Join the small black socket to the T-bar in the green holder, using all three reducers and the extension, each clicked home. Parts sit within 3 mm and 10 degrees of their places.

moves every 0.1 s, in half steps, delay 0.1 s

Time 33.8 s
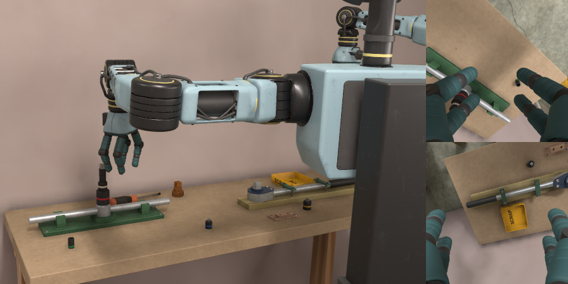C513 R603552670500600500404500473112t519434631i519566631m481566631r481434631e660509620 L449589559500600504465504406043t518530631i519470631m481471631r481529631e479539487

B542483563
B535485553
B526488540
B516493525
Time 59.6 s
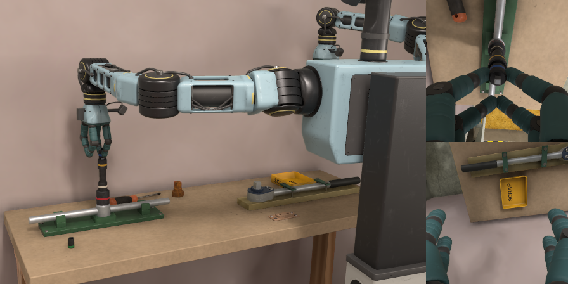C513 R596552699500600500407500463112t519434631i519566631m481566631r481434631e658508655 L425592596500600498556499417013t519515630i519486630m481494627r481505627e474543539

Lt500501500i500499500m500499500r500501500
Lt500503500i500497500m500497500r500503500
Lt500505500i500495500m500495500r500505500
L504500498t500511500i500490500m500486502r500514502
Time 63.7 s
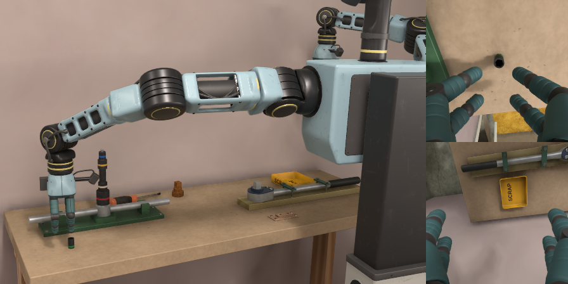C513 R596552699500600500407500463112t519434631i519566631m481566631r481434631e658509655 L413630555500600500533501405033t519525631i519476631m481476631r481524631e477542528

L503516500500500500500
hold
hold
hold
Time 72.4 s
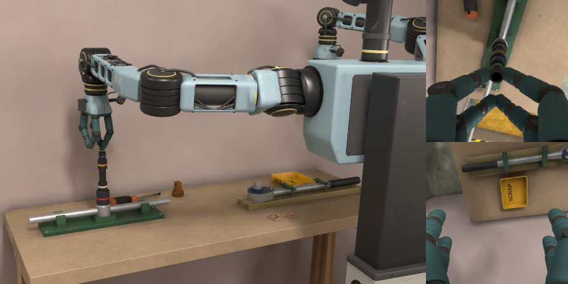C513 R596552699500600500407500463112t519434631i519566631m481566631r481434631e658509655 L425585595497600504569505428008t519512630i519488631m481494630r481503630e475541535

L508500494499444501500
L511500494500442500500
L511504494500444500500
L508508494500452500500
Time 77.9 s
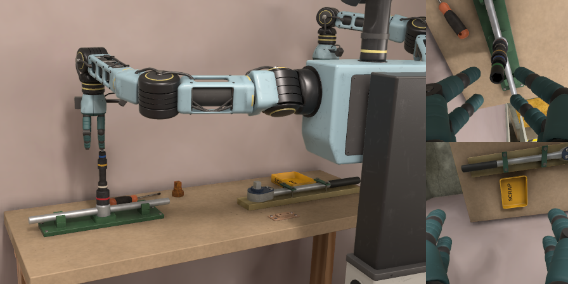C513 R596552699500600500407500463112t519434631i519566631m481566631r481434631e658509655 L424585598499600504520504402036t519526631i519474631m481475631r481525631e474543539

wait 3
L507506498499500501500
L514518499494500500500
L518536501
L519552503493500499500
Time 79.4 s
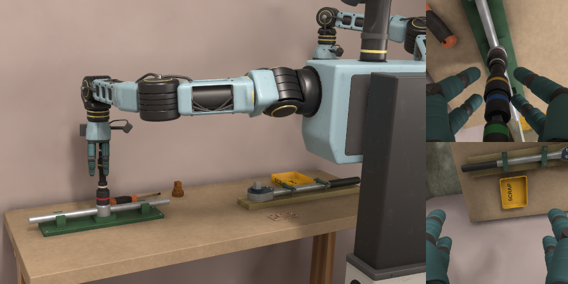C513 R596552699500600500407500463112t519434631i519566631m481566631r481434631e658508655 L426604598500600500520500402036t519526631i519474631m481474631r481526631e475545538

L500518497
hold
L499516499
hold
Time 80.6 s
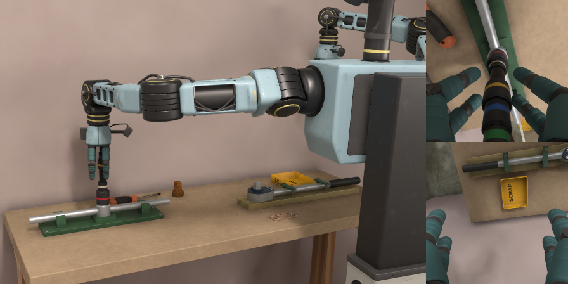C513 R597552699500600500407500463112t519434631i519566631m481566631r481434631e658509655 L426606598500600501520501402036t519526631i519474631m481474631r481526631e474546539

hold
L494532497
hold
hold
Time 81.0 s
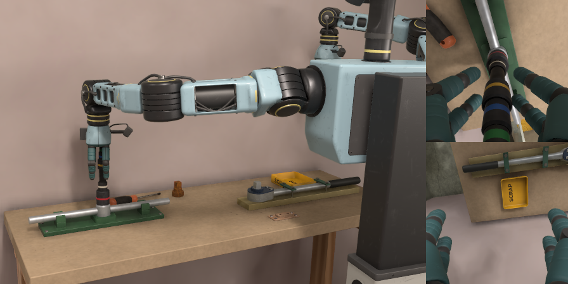C513 R598552699500600500407500463112t519434631i519566631m481566631r481434631e658509655 L426606598500600501520501402036t519526631i519474631m481474631r481526631e474546540

L496514496t500512500i500488500m500488500r500513500
L497490497t500517500i500483500m500483500r500517500
L497452500
L501410499r500509500
L508366497
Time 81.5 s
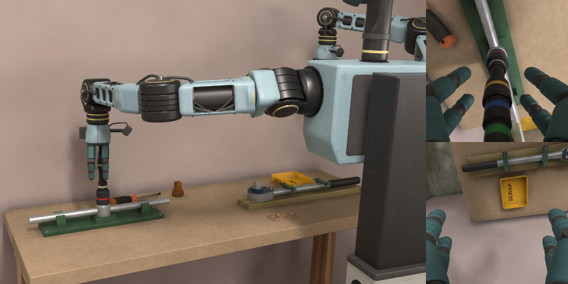C513 R596552699500600500407500463112t519434631i519566631m481566631r481434631e658509655 L426604598500600500520500402064t519540631i519461631m481461631r481539631e474546539

L521348489
L547362467
L570390442
L585424426
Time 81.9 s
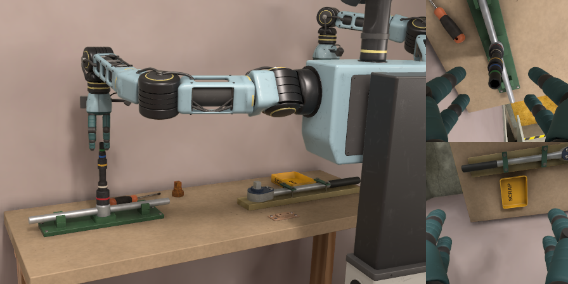C513 R596552699500600500407500463112t519434631i519566631m481566631r481434631e659508655 L428582597499600501520501402069t519543631i519457631m481458631r481543631e475542537

L587446423e540452401
L575466433
L557478452
L534488475
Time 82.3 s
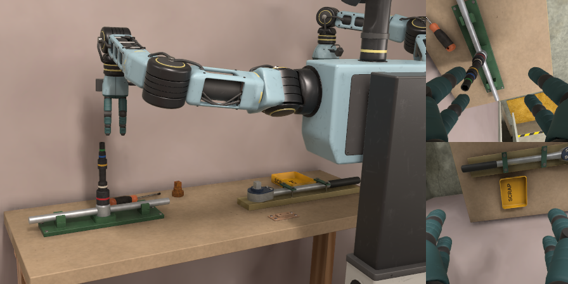C513 R596552698500600500407500463112t519434631i519566631m481566631r481434631e658508655 L441571585498600500520501402069t519543631i519457631m481458631r481543631e481533521

hold
hold
hold
hold
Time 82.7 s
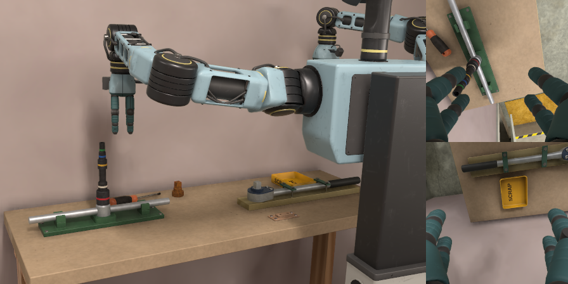C513 R596552699500600500407500463112t519434631i519566631m481566631r481434631e658508655 L445569582500600500520500402069t519543631i519457631m481458631r481543631e483532517

L504498496
hold
hold
hold
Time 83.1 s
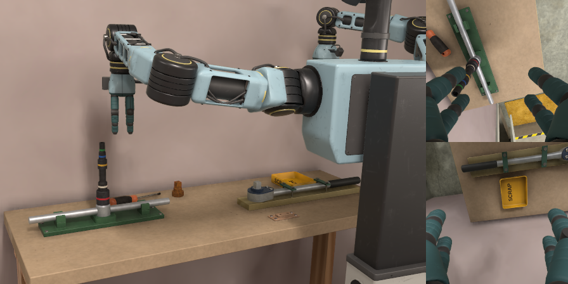C513 R596552698500600500407500463112t519434631i519566631m481566631r481434631e658508655 L445569582500600500520500402069t519543631i519457631m481458631r481543631e483532517

hold
hold
hold
hold
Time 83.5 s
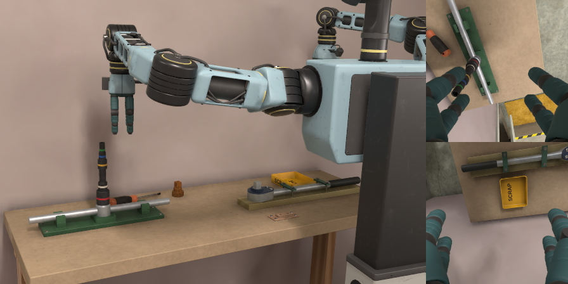C513 R596552699500600500407500463112t519434631i519566631m481566631r481434631e658508655 L445569582500600500520500402069t519543631i519457631m481458631r481543631e483532517

hold
hold
hold
hold
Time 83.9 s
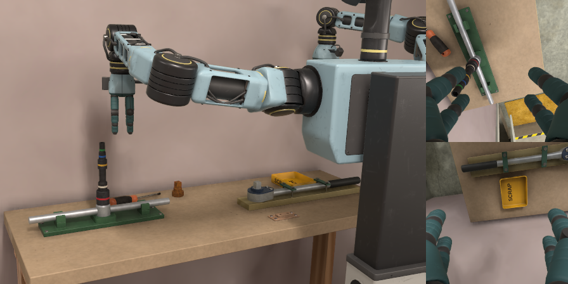C513 R596552699500600500407500463112t519434631i519566631m481566631r481434631e658508655 L445569582500600500520500402069t519543631i519457631m481458631r481543631e483532517

done
